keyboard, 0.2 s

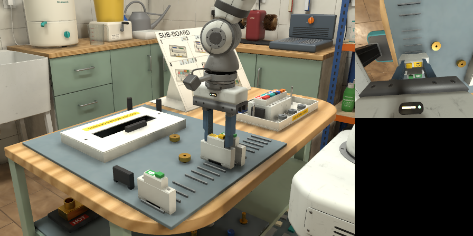R 90 295 689, 1 100 0, -75 1 66, 44. Base. Camera 373, 0 34 94, 100 1 0

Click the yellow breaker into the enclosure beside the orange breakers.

> r34 w1 x10
